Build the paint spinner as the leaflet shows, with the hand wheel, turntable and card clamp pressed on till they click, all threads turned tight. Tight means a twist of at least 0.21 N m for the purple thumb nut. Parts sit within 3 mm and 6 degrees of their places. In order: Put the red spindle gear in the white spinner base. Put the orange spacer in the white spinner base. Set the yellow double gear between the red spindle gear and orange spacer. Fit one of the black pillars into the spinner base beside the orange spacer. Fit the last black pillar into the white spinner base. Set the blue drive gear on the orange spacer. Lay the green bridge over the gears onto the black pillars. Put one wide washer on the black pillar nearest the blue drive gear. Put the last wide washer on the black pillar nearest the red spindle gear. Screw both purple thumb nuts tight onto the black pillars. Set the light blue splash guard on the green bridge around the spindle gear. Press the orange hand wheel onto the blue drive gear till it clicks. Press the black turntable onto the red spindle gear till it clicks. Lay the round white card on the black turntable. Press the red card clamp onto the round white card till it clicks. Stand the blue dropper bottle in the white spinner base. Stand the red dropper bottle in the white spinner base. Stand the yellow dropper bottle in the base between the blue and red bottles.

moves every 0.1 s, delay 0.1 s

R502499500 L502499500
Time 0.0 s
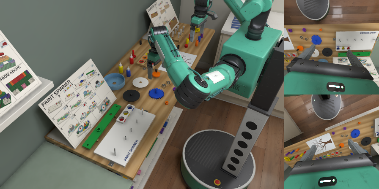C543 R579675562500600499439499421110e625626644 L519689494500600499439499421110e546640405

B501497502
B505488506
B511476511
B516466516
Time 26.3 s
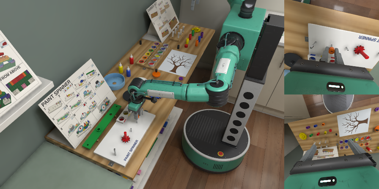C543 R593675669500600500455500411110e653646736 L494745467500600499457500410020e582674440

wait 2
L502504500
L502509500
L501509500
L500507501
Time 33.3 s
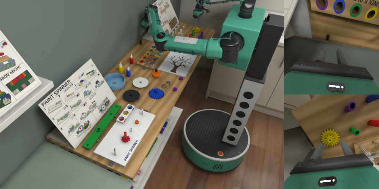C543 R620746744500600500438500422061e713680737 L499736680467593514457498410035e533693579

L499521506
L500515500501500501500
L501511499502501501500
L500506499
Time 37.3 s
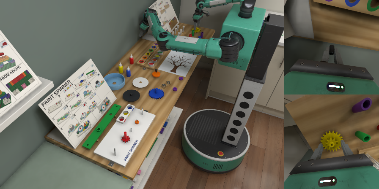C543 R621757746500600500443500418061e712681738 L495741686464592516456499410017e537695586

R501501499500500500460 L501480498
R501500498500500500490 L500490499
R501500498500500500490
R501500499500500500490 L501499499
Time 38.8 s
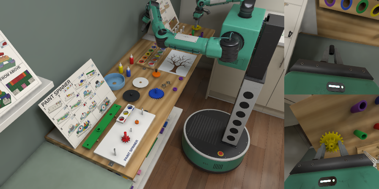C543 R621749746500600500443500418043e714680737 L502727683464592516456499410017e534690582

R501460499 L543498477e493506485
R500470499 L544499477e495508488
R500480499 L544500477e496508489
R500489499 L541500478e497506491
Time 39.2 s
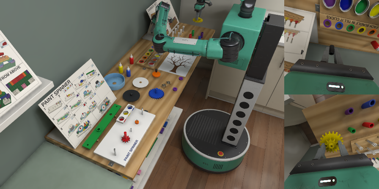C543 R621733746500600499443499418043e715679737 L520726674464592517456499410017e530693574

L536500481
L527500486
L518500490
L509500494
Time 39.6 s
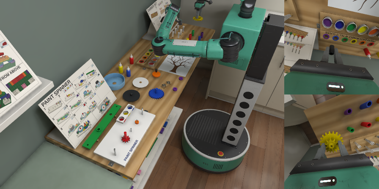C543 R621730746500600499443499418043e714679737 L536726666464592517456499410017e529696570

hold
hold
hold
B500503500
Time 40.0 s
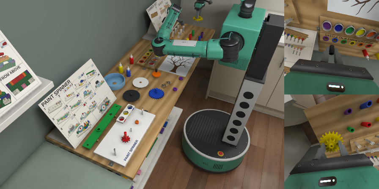C543 R621730746500600499443499418043e714679737 L538727665465592516456499410017e529696570

B500509500
B500517500
R499497496501500500500 B500524500
B500530500
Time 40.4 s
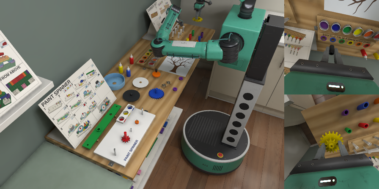C543 R619730741500600499443499418043e713679733 L536727661464592516457499410017e527696566

R500498498 B500535501
B500541501
B500547500
B500552500
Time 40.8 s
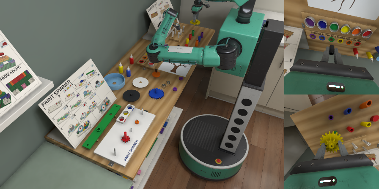C543 R611730726500600500443500418043e705679720 L528727645465592516457499410017e520696552

B500557501
B500560501
B500563501
B500566501
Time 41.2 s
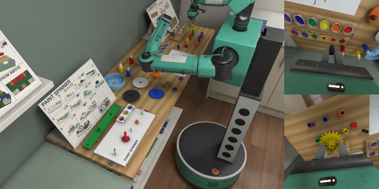C543 R599730703500600500443500417043e694679698 L516727622465592516457499410017e509696530

L501499499 B500569501
B500570501
B500571501
B500571501
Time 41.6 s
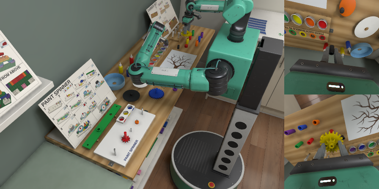C543 R585730675500600500444500417043e680679670 L502727594464592516457499410017e496696502

B501571500
B501569500
B500568501
B500566501
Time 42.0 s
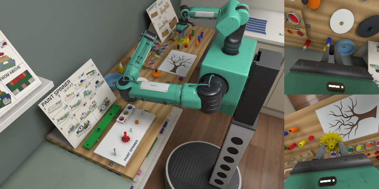C543 R571730647500600500444500417043e666679643 L488727566464592516457499410017e482696475

B500562501
B500559501
B500555501
B500550501
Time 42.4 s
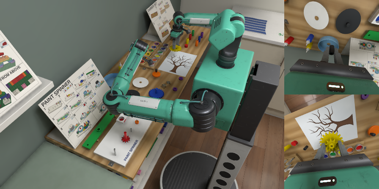C543 R559730622500600500444500417043e653679617 L476727541464592516457499410017e470696449

B500545500
B500540500
B500534501
B500527501
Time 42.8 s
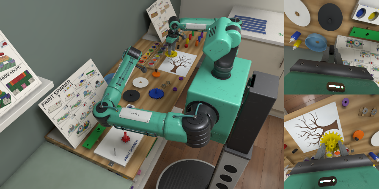C543 R550730605500600500444500417043e644679599 L468727523464592516458499409017e461696430

B500520500
B500514500
B500508500
hold
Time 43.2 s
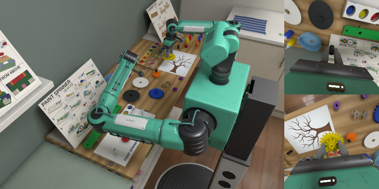C543 R546730598500600500444500417043e640679590 L464727516464592516458499409017e457696422

hold
hold
hold
hold
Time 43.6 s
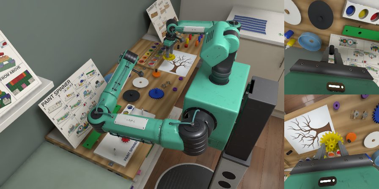C543 R546730598500600500444500417043e640679590 L464727516464592516458499409017e456696421

hold
hold
hold
R496499488 L497499488
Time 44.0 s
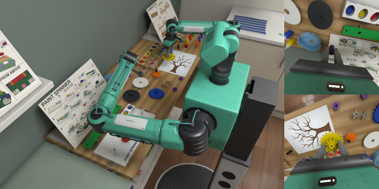C543 R546730598500600500444500417043e639679590 L464727516464592516458499409017e456696421

R491498475 L492499476
R486497463500499500500 L487499464
R482498455 L484499456
R481499452500499500500 L482499452e490502455
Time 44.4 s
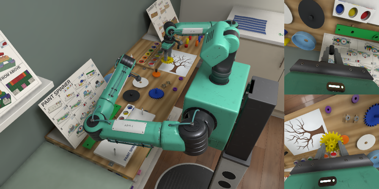C543 R541730586500600500445500417043e636679591 L460727504464592516458499409017e454698412

R481499451 L482499451e492500453
R481499451500499500500 L483499451e494499450
R480499450 L483499451
R480499451500499500500e455498507 L482499451
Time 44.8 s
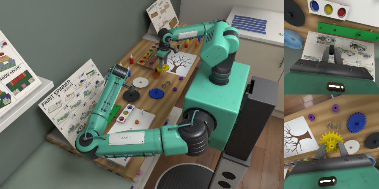C543 R532730564500600500446500416043e622679595 L452727483464592516458499409017e450698390

R481499451e453497505 L482500451
R481499451499499500500 L482500451
R480499451 L483500451
R480499451500499500500 L482499450
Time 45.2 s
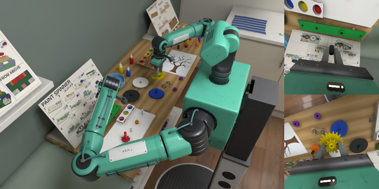C543 R523730543500600500447500415043e602678597 L444727461464592516458499409017e452698366

R480499451 L482499450
R480498451500499501500 L482499451
R481499451 L482499452
R481499452500499500500 L483499452
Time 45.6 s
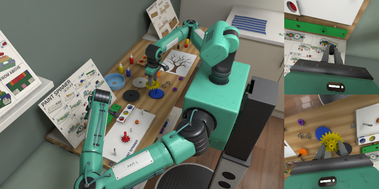C543 R514730521500600500448500414043e576679594 L436727440465592516458499409017e459696343

R480499451500498500500 L483499452
R480499451 L484500455
R481499452 L486499459
R481499453499499501500 L490498470
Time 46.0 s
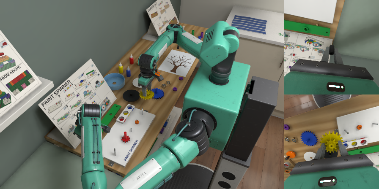C543 R505730499501600501450501414043e550680582 L428727419465592516458500409017e470693324

R481500452 L494499481
R481500453500499500500e458483462 L497499492e503498496
R480499453500499500500 L500498498e500498499
R480499453500499501500 Le499499500
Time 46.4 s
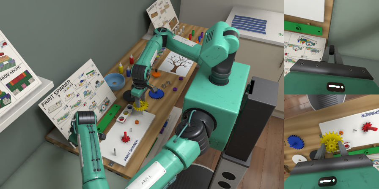C543 R496730477501600501451501413043e530678566 L425727412465592516458499409017e475690317

R482502454 L502499501
R484509459499499501500
R487515467
R492517479499499500500
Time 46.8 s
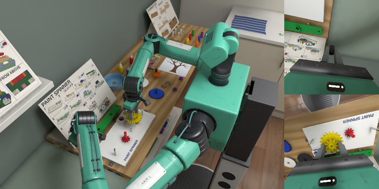C543 R488733457500600500452500412043e516677548 L425727411465592516458499409017e475690316

R496515491
R499512497
R501508499500499501500
R502505500
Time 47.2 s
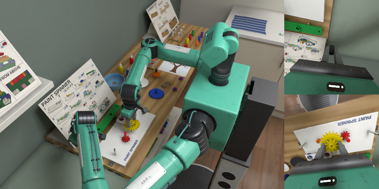C543 R486740452500600500453500412043e513682542 L425727412465592516458499409017e475690317

R502503501
hold
hold
hold
hold
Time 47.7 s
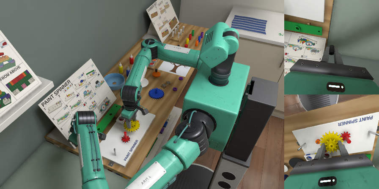C543 R486741453500600500453500412043e513682542 L425727411465592516458499409017e475690317

hold
R502499501 L502498502
R502499502
hold
L502499501
hold
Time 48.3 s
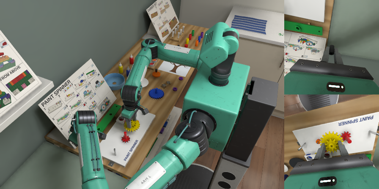C543 R486741453500600500453500412043e513682542 L425727412465592516458499409017e475690317

hold
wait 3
R500504500500501500500
R499508499500502500500
R500508499
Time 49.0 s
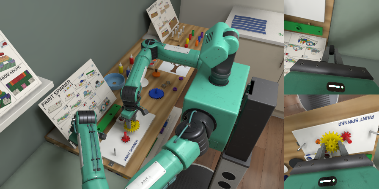C543 R485743453500600500452500412043e513683542 L426727412465592516458499409017e475690317

R500507500500501501500
R499506502
R499506502
R500506501
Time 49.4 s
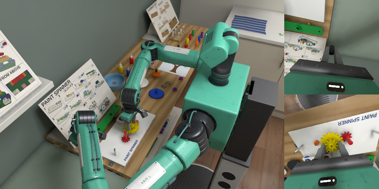C543 R485746453500600500451500413043e513685542 L426727412465592516458499409017e475690317

R501504500
R502502501
hold
hold
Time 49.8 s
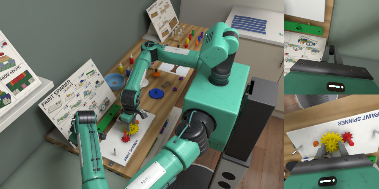C543 R484748453500600500451500413043e513686542 L425727412465592516458499409017e475690317

hold
R502506500
R502512500
R502512501
R502508501
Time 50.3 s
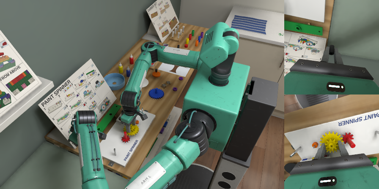C543 R484751453500600500451500413043e513688541 L426727412465592516458499409017e475690317

hold
R502500501
hold
hold
R502500501500500500510
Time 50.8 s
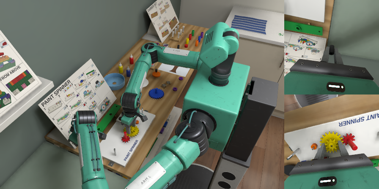C543 R484753453499600500451500413043e513689541 L426727412465592516458499409017e475690317

hold
hold
R501499500
hold
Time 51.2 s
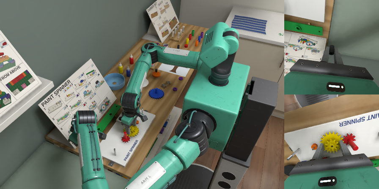C543 R485753453499600500451500413053e513689542 L426727412465592516458499409017e475690317

hold
hold
R502487500
R502474502
R505464510
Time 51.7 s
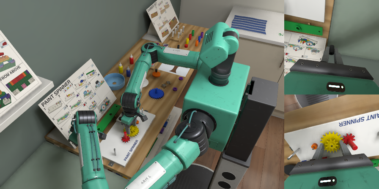C543 R485751453500600500451500413053e513688541 L425727412465592516458499409017e475690317

R510460520500501500481
R515469534500503500500
R520481544500505499500
R522491549500506499500
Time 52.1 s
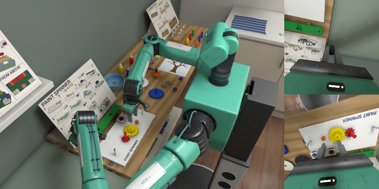C543 R488736461499600500450500414034e518680550 L426727412465592516458500409017e475690317

R522498550500505500500
R522500550500505500500
R523499550500505499500
R523499550501505499500e545499537
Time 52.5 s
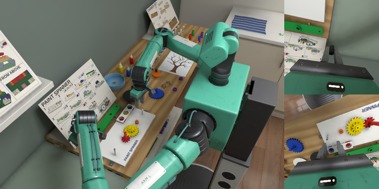C543 R497734483499600499443499418034e534679570 L426727412465592516458499409017e475690317

R523500551501505500500e549497534
R522500550500505500500
R522500550500505499500
R522499549500505499500
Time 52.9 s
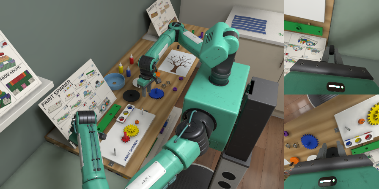C543 R506734506499600500436499423034e556679586 L426727412465592516458499409017e475690317

R522499550500505500500
R522499550501505500500e556498515
R522500549501505500500e555497511
R521499549500505500500
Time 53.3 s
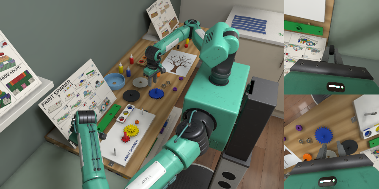C543 R516734528500600500431499428034e582679595 L426727412465592516458499409017e475690317

R521499549500505500500
R521499549501505500500
R522500549501505500500
R521500549500505500500
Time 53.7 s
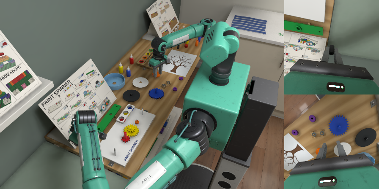C543 R525734551499600500425499433034e606679597 L426727412465592516458499409017e475690317

R521499549500505500500
R521499549501505500500
R521499549501505499500
R521499549500505499500
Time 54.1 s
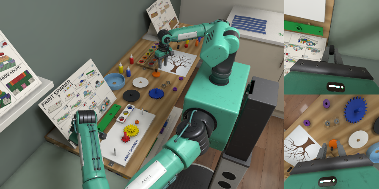C543 R534734573499600500421499439034e626680594 L426727412465592516458499409017e475690317

R521499549500505500500
R521499549501505501500
R521500549501505500500
R521500549501505500500
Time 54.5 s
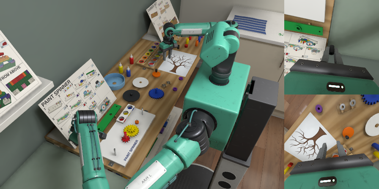C543 R543734596499600499416499446034e637679591 L426727412465592516458499409017e475690317

R520499549501505500500
R521498550501505500500
R521499549501506500500
R521499549501505500500
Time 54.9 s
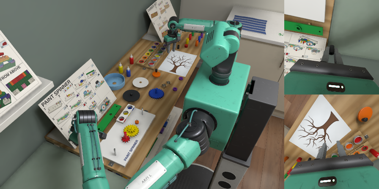C543 R552734618500600500412499452034e642679589 L426727412465592516458499409017e475690317

R521499549500505500500
R520499549500505500500
R520499550501505500500
R520500550501505500500
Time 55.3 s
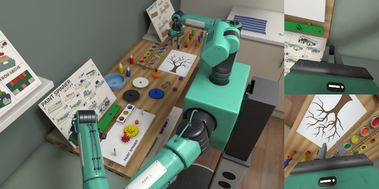C543 R562734640499600499409499459034e640679590 L426727412465592516458499409017e475690317

R520502548501506500500
R517509542502506499500e479499507 Le498501501
R514516535502505499500
R509516523501504500500
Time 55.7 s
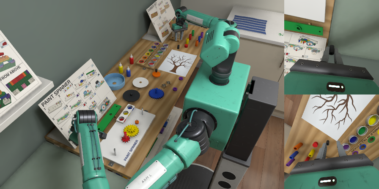C543 R570737661500600499405500467034e633680592 L426727412465592516458499409017e475690317

R505517511
R502513504501502500500
R500508500
R500504499
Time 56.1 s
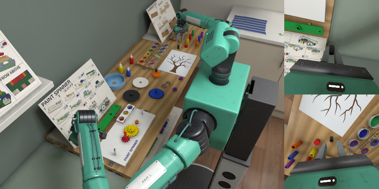C543 R573744669500600500404500472034e629681594 L426727412465592516458499409017e475690317

R500502499
R500501498
hold
hold
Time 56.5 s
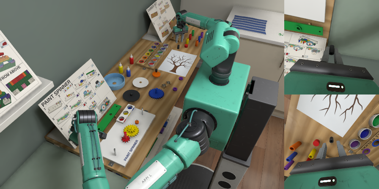C543 R573746669500600500404500472034e628681594 L426727412465592516458499409017e475690317

R500498499
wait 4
R500498498
R500498497
R500498497
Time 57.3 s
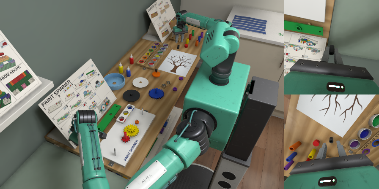C543 R573746669500600500404500472034e628681594 L426727412465592516458499409017e475690317

hold
hold
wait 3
R501508501
R502518503
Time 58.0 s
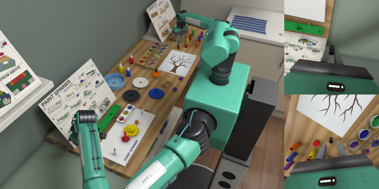C543 R573746668500600500404500472034e629681594 L426727412465592516458499409017e475690317

R502522503
R502522501
R502518499
R502512499
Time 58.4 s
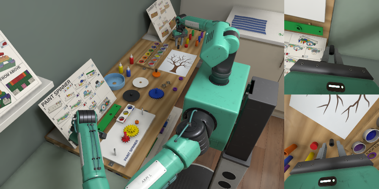C543 R573756670500600500404500472034e626683594 L426727412465592516458499409017e475690317

R501505499
hold
hold
R500498498500500500465
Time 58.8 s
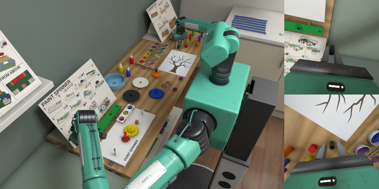C543 R574759670500600500404500472034e625684594 L426727412465592516458499409017e475690317

hold
hold
hold
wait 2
R501486499
